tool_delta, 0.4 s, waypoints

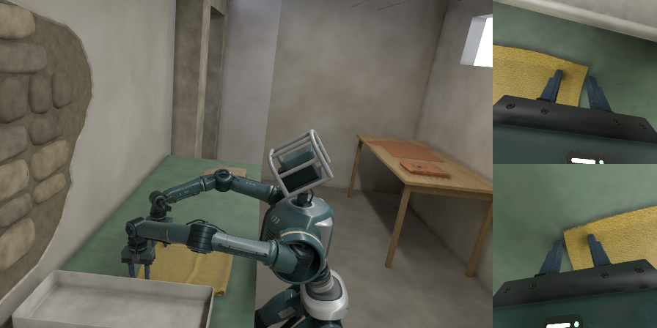R -295 851 1378, 6 100 -1, 100 -6 -6, 43. L -312 851 1134, 6 100 -1, -100 6 6, 43. Base. Camera 866, 3 31 95, 100 -10 0

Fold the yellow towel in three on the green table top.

R500506501498500500489 L501495501502500500489 B500500500
